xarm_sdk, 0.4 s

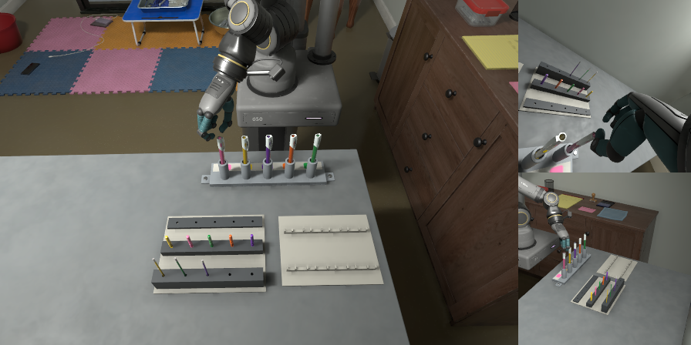R 391 -121 154, 11 -8 -99, 76 -64 14, 7, tips 15 25 90, 15 53 92, 5 36 62. Base. Camera 839 -30 602, -62 -1 -79, 0 100 -2
arm.set_servo_cartesian([391.4, -121.4, 154.1, 172.1, -0.8, 49.9])
arm.set_gripper_position(70)
arm.move_thumb(14.6, 25.5, 90.4)
arm.move_index(14.8, 53.3, 92.0)
arm.move_middle(5.4, 36.3, 62.1)
base.move(0.0, 0.0, 0.0)

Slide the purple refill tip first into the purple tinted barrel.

arm.set_servo_cartesian([457.1, -124.2, 161.1, 173.1, -0.3, 39.8])
arm.move_thumb(14.6, 25.0, 90.4)
arm.move_middle(5.4, 36.3, 62.2)
base.move(0.1, 0.0, 0.0)
